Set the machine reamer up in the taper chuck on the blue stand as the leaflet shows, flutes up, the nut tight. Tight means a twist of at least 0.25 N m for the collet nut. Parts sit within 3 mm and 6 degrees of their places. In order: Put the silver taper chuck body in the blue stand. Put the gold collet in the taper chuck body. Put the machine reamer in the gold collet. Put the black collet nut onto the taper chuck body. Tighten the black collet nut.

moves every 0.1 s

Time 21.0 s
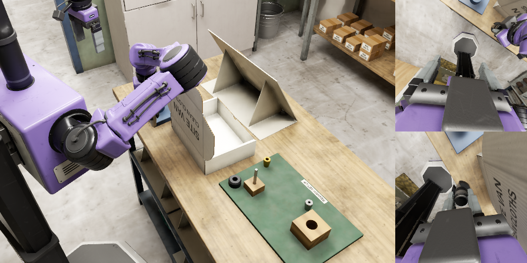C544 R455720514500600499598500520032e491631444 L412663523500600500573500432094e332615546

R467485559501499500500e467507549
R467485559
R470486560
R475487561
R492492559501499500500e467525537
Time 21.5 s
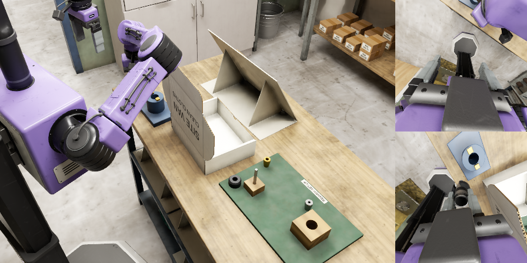C544 R444715540500600499598500521032e475635464 L412663523500600500573500432094e332615546

R513498554e477533529
R526503540e488533520
R529505526
R520503512
R510500505
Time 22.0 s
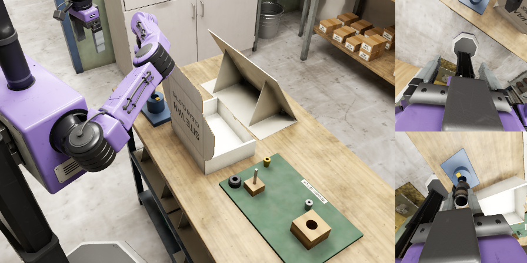C544 R453717554500600500598500522032e469647473 L413663523500600500573500432094e332615546

hold
hold
hold
R501507500500501501500
R502516500
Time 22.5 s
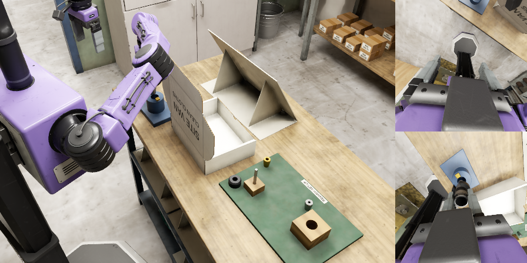C544 R453717555500600500598500522032e469647473 L412663523500600500573500432094e332615546

R502528499500502500500
R500533499
R499531499
R500525500
R500517499
